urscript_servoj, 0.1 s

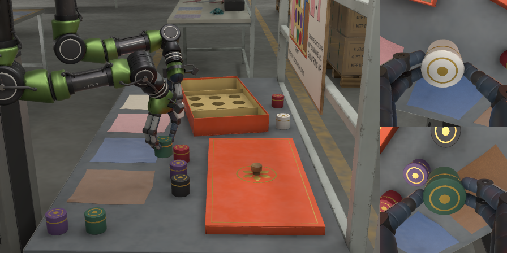R joints -19 -10 108 24 -66 140, 420 -61 941, 0 0 -100, -57 -82 0, 44, tips 0 -31 145, 12 30 147, -12 31 147. L joints 25 -8 106 40 -97 92, 405 292 938, 0 0 -100, 37 -93 0, 44, tips 0 31 145, 12 -31 146, -12 -30 147. Torso joints 790. Base. Camera 672 -1413 1480, -12 93 -34, 99 12 -2
servoj([-0.3349, -0.1748, 1.8806, 0.4258, -1.1465, 2.4491]) # right
rq_move(166) # right
set_thumb([0.000, -0.031, 0.145]) # right
set_index([0.012, 0.030, 0.147]) # right
set_middle([-0.012, 0.031, 0.147]) # right
servoj([0.4372, -0.1475, 1.8434, 0.7050, -1.6967, 1.6072]) # left
rq_move(166) # left
set_thumb([0.000, 0.031, 0.145]) # left
set_index([0.012, -0.031, 0.146]) # left
set_middle([-0.012, -0.030, 0.147]) # left
set_torso([0.790])
set_base([0.000, 0.000, 0.0000])

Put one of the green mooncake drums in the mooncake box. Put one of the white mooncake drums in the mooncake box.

servoj([-0.3349, -0.1757, 1.8823, 0.4251, -1.1472, 2.4491]) # right
rq_move(195) # right
set_thumb([0.000, -0.016, 0.141]) # right
set_index([0.012, 0.018, 0.144]) # right
set_middle([-0.012, 0.018, 0.144]) # right
servoj([0.4372, -0.1483, 1.8453, 0.7056, -1.6972, 1.6078]) # left
rq_move(196) # left
set_thumb([0.000, 0.016, 0.142]) # left
set_index([0.012, -0.018, 0.144]) # left
set_middle([-0.012, -0.017, 0.144]) # left
set_base([0.002, 0.042, 0.0000])
